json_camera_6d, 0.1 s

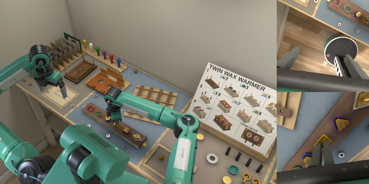R -115 160 1378, 2 68 73, 22 71 -67, 6. L -385 -1 1173, 2 68 73, 93 26 -26, 110. Base. Camera 1166, -1 -68 -73
{"right": {"position": [-0.115, 0.160, 1.378], "rotation": [0.975, -0.173, 0.141, 0.222, 0.709, -0.669], "gripper": 0.006}, "left": {"position": [-0.385, -0.001, 1.173], "rotation": [0.366, -0.686, 0.629, 0.930, 0.257, -0.261], "gripper": 0.110}, "base": [0.000, 0.000, 0.000]}

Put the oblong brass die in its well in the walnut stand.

{"right": {"position": [-0.114, 0.161, 1.379], "rotation": [0.975, -0.173, 0.141, 0.222, 0.709, -0.669], "gripper": 0.030}, "left": {"position": [-0.385, -0.001, 1.173], "rotation": [0.366, -0.686, 0.629, 0.931, 0.258, -0.260], "gripper": 0.110}, "base": [0.000, 0.000, 0.000]}
